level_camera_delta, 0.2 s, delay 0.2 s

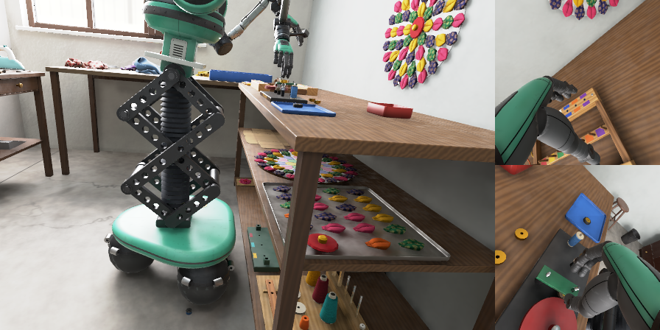R 154 15 1260, -1 100 1, 9 1 -100, 36, tips 15 22 124, 24 72 126, 7 73 125, -10 40 66, -21 40 59. L 198 -135 1588, 0 100 0, -100 0 -10, 96, tips 15 12 123, 21 -106 124, 4 -106 125, -13 -107 122, -28 -104 102. Base. Camera 916, 3 31 95, 100 -9 0

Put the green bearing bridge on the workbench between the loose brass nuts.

R500529500500500500500t500500500i500500500m500500500r500500500l500500499 L500500500 B500500500
